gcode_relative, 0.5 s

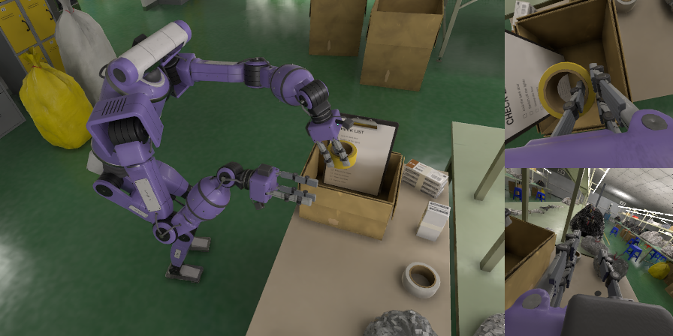R 679 -340 290, 97 -26 0, -25 -95 17, 42. L 776 -145 259, 38 -10 -92, -26 -97 0, 17. Camera 673 -983 1017, -16 70 -69, 99 15 -7

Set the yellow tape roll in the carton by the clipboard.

T1 G91 G1 X0.0 Y0.1 Z0.0
T2 G91 G1 X32.1 Y7.8 Z-98.3 A0.0 B0.0 C0.0 S0.0
